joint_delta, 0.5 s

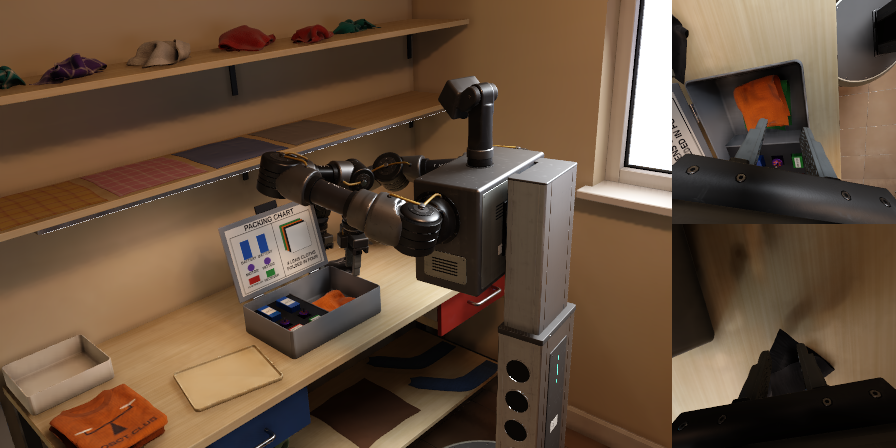R joints 89 -13 -141 30 -48 45 66, 681 -44 825, 1 14 -99, 100 -6 0, 34. L joints 105 15 -100 133 -78 -1 88, 398 102 953, 14 -3 -99, -85 50 -13, 44. Torso joints 709. Base. Camera -684 1385 1746, 62 -70 -36, -77 -64 -7

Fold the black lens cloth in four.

R464485462453530523511500 L500500500500500500501500 B500500500
